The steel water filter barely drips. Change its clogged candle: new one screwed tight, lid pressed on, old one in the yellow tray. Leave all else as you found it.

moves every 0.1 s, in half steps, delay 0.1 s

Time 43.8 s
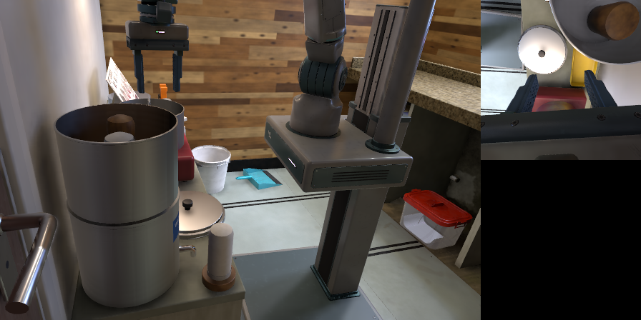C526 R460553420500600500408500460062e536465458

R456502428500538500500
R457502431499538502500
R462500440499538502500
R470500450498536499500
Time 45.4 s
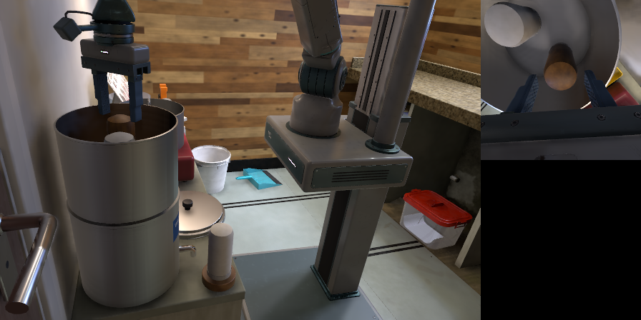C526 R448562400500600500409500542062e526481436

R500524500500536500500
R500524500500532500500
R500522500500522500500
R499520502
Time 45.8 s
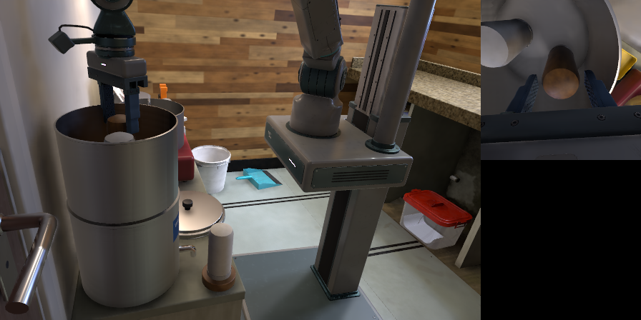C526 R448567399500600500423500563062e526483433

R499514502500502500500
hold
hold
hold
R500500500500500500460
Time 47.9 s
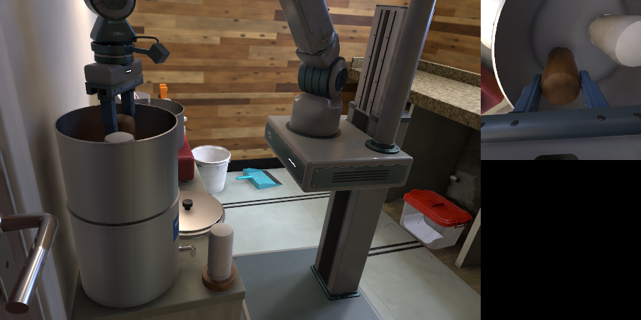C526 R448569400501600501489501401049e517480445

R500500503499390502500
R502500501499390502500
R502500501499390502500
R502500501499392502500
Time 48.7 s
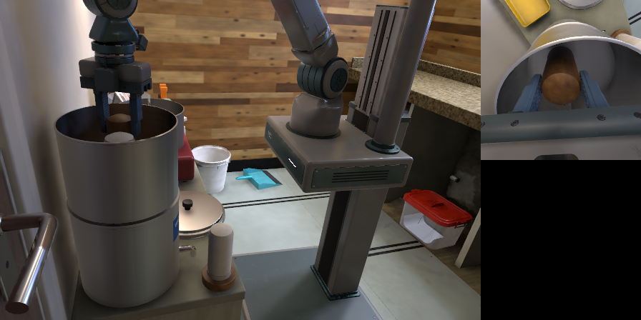C526 R448569399501600500600499496049e511479454

R499500502500392503500
R499500502500390503500
R499500502500390503500
R499500502500390503500
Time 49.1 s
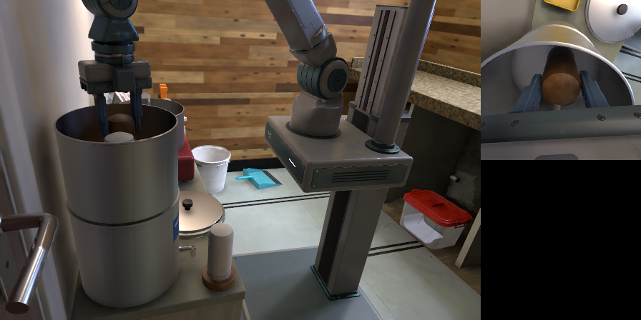C526 R448569399501600500571499570049e507480458

R499500502499390502500
R499500502499392502500
R499500502499392502500
R499500502499416502500
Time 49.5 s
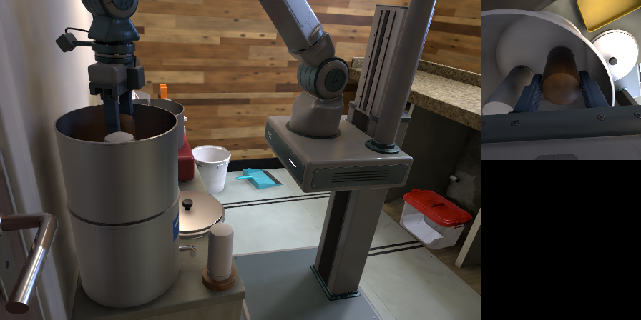C526 R448569400501600500488500599049e502482464

R499500502499458502500
hold
hold
R500500500499548502510
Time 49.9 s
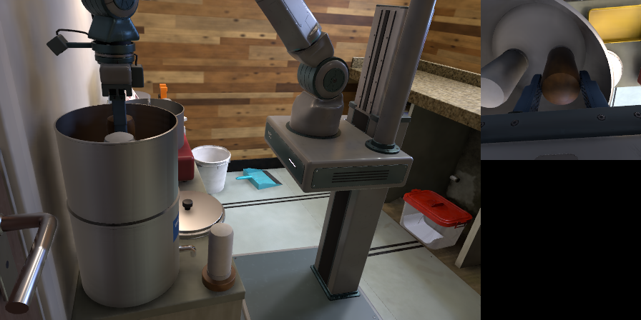C526 R448569400501600500469500595049e501482465

R500500500499594502509
R500500500499612502500
R500500500498612499500
R500500500498612499500
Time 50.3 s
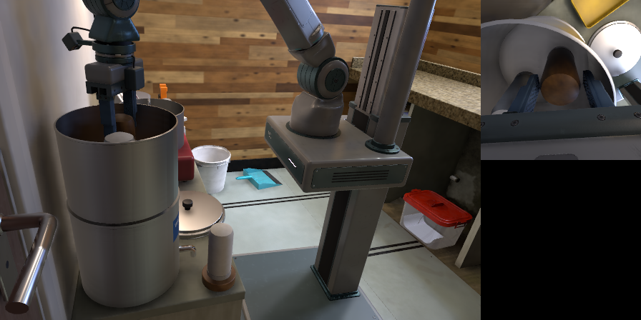C526 R448569400500600500534500594058e504481462

R500498500500612500500
R501498498500610500500
R501500498500610500500e522494474
R500500500498612499500
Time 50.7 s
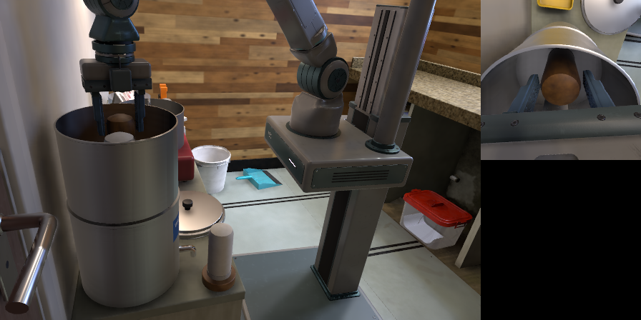C526 R448569400500600500592500539058e508479458

R500500500498612499500
R499500502500612500500
R500500500500612500500
R501500498498610499500
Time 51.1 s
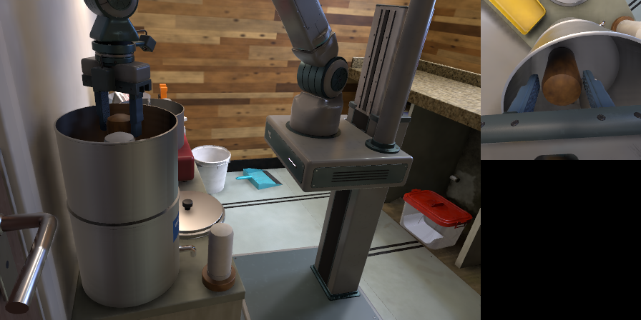C526 R448569400500600500590500457058e512479453

R500500500498610499500
R499500502500612500500
R500500500501612498500
R500500500498612499500
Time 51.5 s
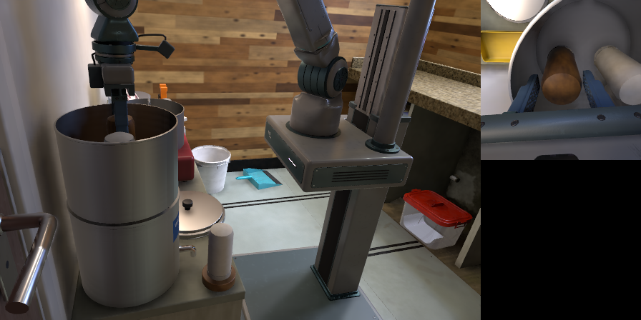C526 R448569400500600500529500404058e515479448

R500500500498612499500
R502500501498612499500
R500500500500610500500e520508473
R499500502500610500500
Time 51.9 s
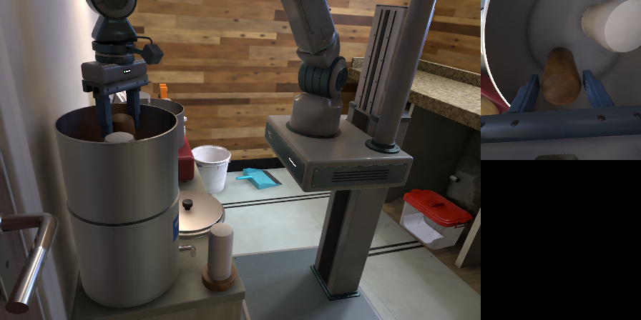C526 R448569400500600500448500414058e518480444

R500498500500612500500
R500500503498612499500
R500500500498612499500
R500500500500612500500
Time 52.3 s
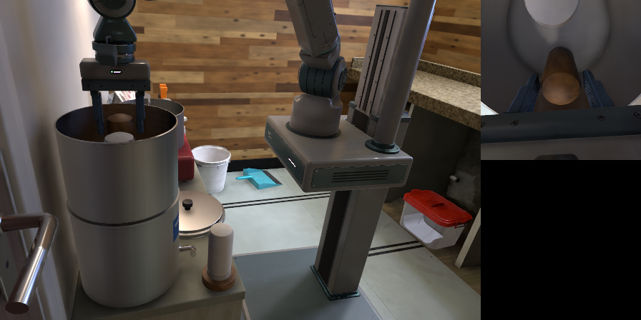C526 R448569400500600500402500481058e522481439

R500500500500610500500
R502502501498610499500
R500500500498604499500
R500500500500566500500
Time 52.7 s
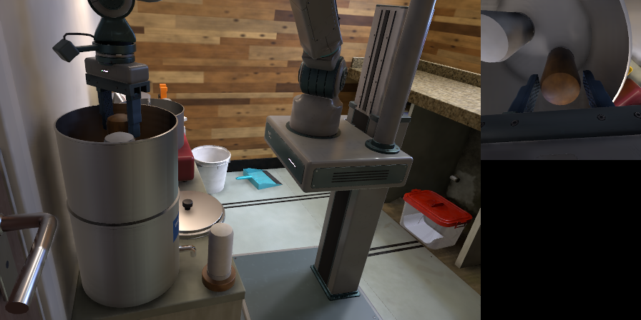C526 R448569400500600499425500566058e526484432

R500500500
hold
R499498502500500500500
hold
R500500500500492500460
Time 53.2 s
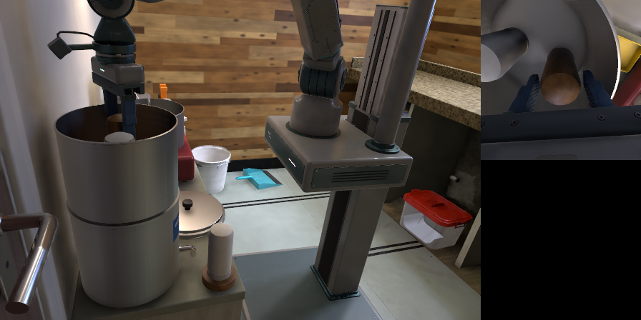C526 R448569400500600500432500574058e526485432

R500500500500454500460
R499500502500412500490e489492514
R499500502502392501490
R499500502502388501490
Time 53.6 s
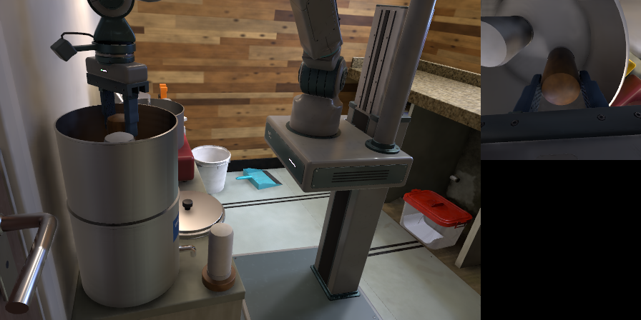C526 R448569399500600500412500548049e525484433

R499500502502388501500
R499500502500388503500
R499500502500388503500
R499500502500388503500
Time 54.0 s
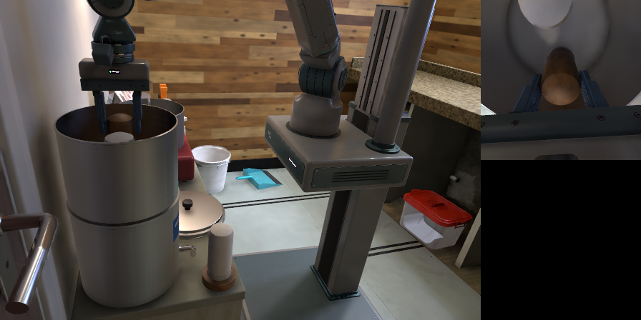C526 R448569399501600500406501467049e522481439

R499500502500388503500
R499500502500388503500
R499500502500388503500
R500498500499388502500
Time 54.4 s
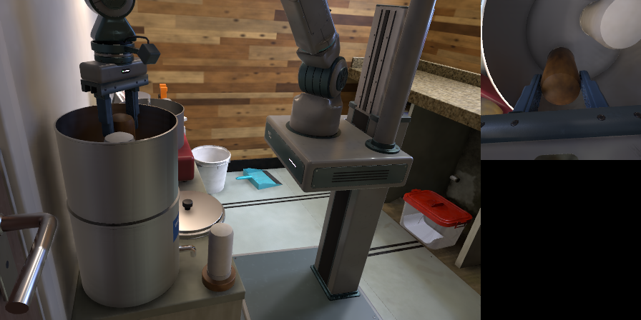C526 R448569400501600501462501408049e518480444

R500498500499388502500
R500498500499390502500
R499498502499390502500
R499498502499388502500
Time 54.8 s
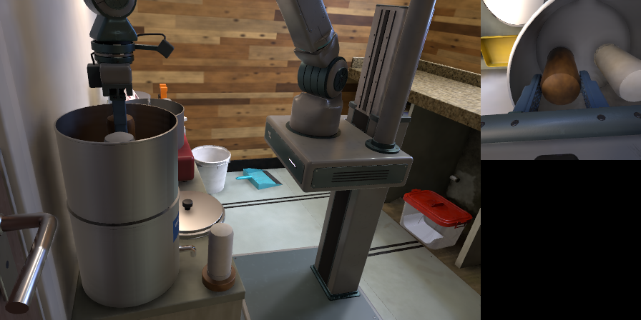C526 R448568400501600501552500414049e514479450

R499498502499388502500
R499498502499388502500
R500498500499388502500
R500498500499388502500e490500517
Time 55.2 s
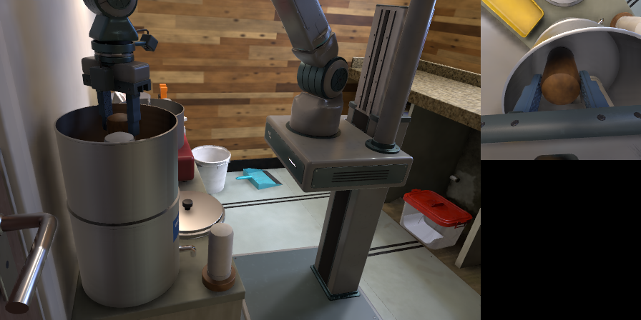C526 R448568400501600501596499471049e511479453

R500498500499388502500
R499498502499388502500
R499498502499388502500
R500498500499388502500
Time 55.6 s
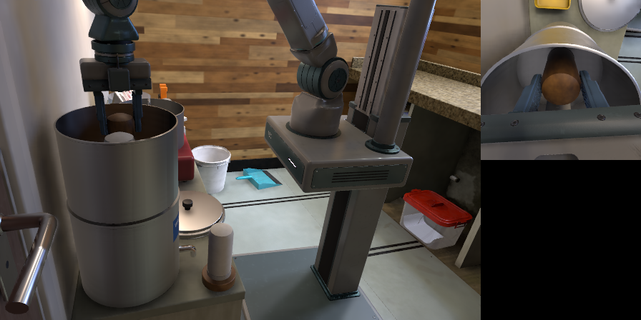C526 R448568400501600500585499552049e508480457

R500498500499388502500
R500498500499388502500
R500498500499390502500
R500498500499396502500
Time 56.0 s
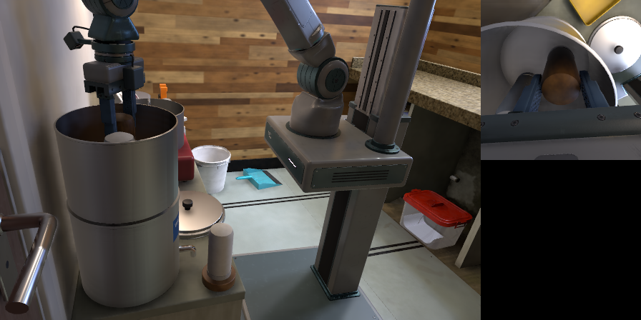C526 R448568400501600500519500598049e504481462

R500498500499434502500
R500498500499476502500
hold
hold
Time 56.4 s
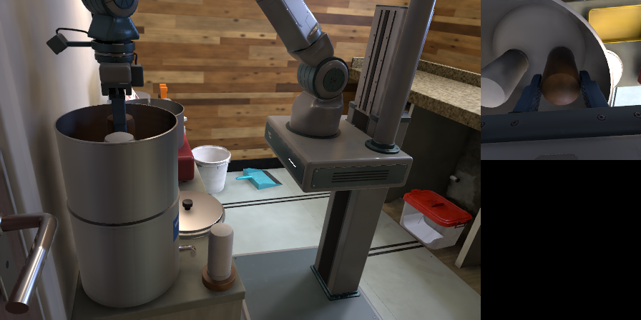C526 R448568400501600500469500595049e501482465

R500500500499546502510
R500500500499594502509
R500500500500612500500
R500500500498612499500
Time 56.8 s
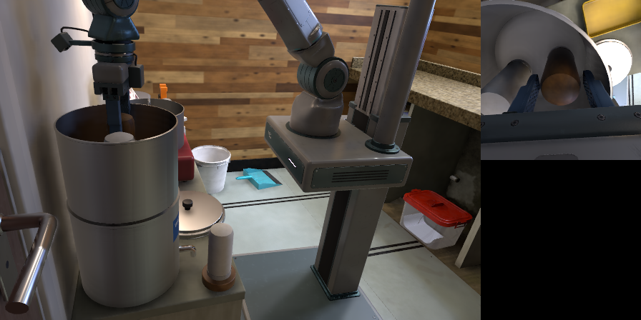C526 R448568400500600500503500600058e503481463

R499500502498612499500
R500498500500612500500
R500500500500610500500
R500500500500610500500
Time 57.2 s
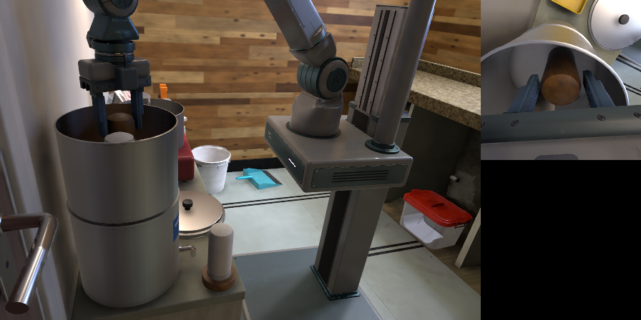C526 R448568400500600500576500565058e507480459

R502500501500612500500e522496474
R500500500498612499500
R500500500498612499500
R499500502500612500500
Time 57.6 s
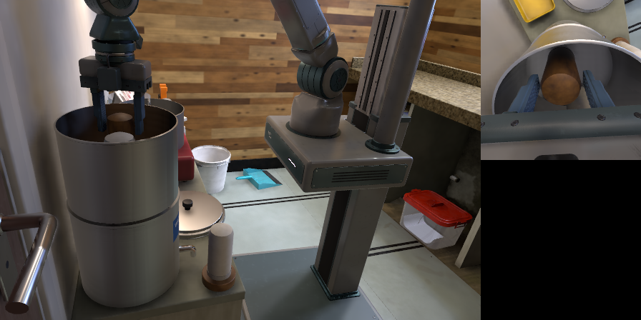C526 R448568399500600500597500477058e512479453

R500500500500610500500
R501500498498610499500
R500500500498612499500
R502500501498612499500
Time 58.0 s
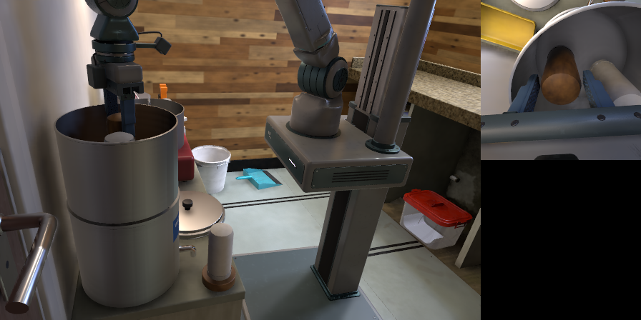C526 R448568399500600500557500418058e514479450

R502500501500612500500
R499500502501612498500
R500500500498612499500
R500500500498610499500e519506474
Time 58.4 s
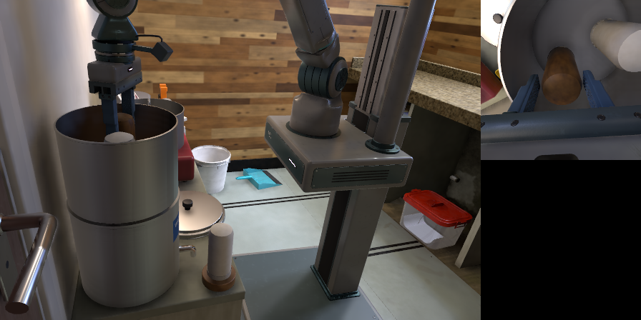C526 R448568400500600500477500403058e518480445

R502498501498610499500
R500500500500612500500
R499502502500612500500
R500500500500612500500
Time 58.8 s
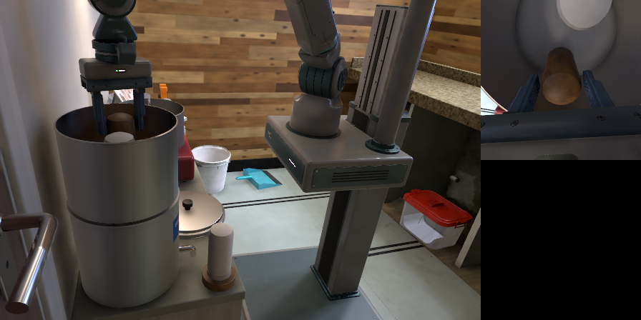C526 R448568400500600500413500451058e521481440

R500500500498612499500
R500500500498610499500
R499500502501610498500
R500500500500604500500
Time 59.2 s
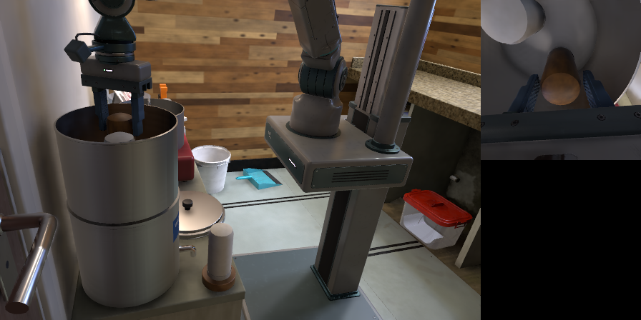C526 R448568400500600500405500532058e525483435

R500500500500566500500
R502500501500524500500
hold
hold
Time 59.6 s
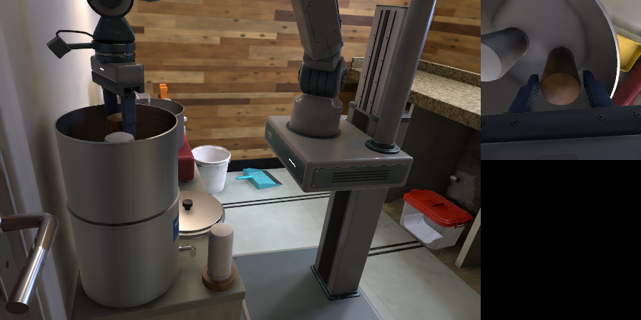C526 R448568400500600500433500574058e526485431

R499498502500452500460
R499498502500406500460
R499498502500390500490
R500498500500388500490e487490521
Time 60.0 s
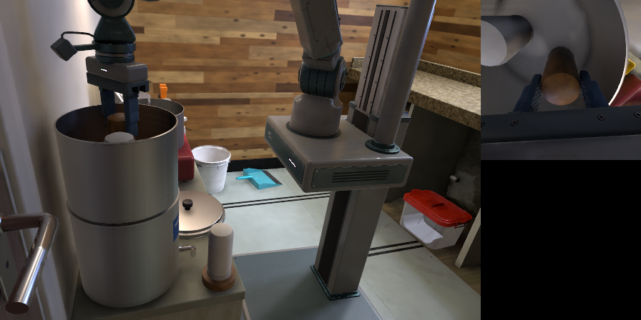C526 R448568400500600500412500547049e525483434

R500498500502388501490
R500498500500388503500
R500498500500388503500
R500498500500388503500
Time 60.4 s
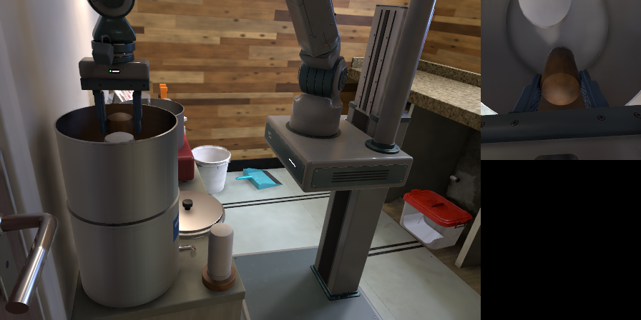C526 R448568400501600500410501457049e521481440

R500498500500388503500
R500498500499388502500
R500498500499388502500
R500498500499388502500
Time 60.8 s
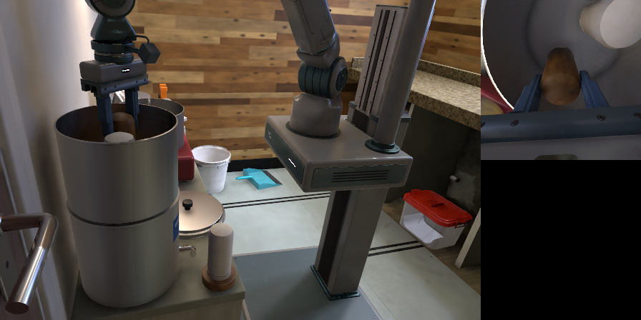C526 R448568400501600500462501408049e518480444

R500498500499390502500
R500498500499390502500
R500498500499388502500
R502498501499388502500
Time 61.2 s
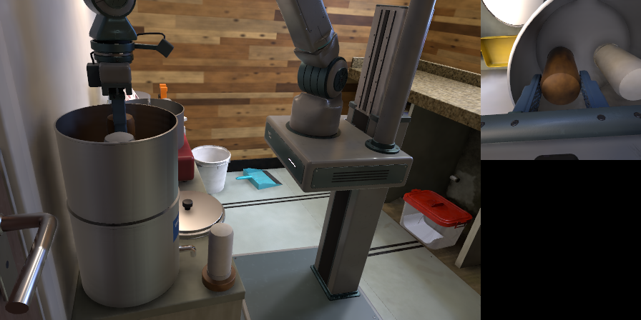C526 R448568399501600501543500410049e515479449

R500498503499388502500
R500498503499388502500
R499498502499388502500
R499498502499388502500e490498517
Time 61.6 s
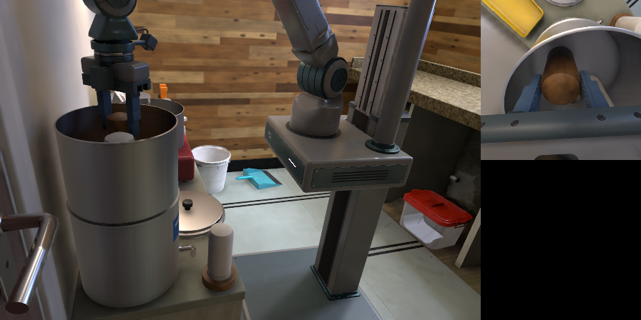C526 R448568399501600501596499471049e511479453

R499498502499388502500
R499498502499390502500
R499498502499390502500
R499498502499388502500
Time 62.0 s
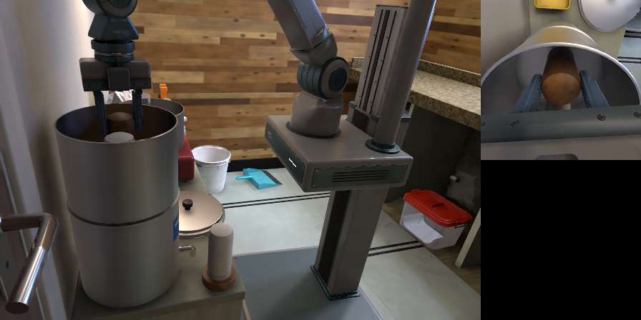C526 R448568399501600501580499560049e507480458

R499498502499388502500
R499498502499388502500
R499498502499388502500
R499498502499396502500
